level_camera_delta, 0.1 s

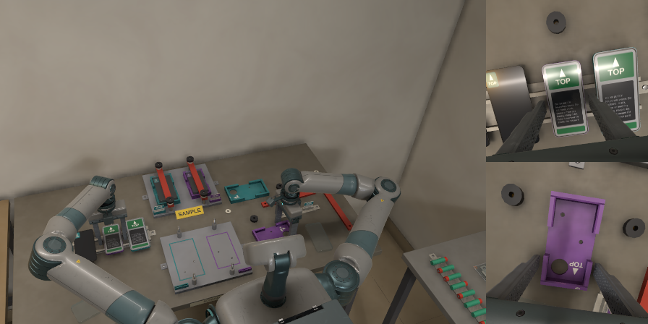R 225 1364 1199, 0 100 0, -39 0 92, 98. L -413 1353 1123, 0 100 0, 95 0 32, 77. Base. Camera 1379, 3 65 76, 100 -5 0

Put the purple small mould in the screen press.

R499501500500501500460 L500500500 B500500500
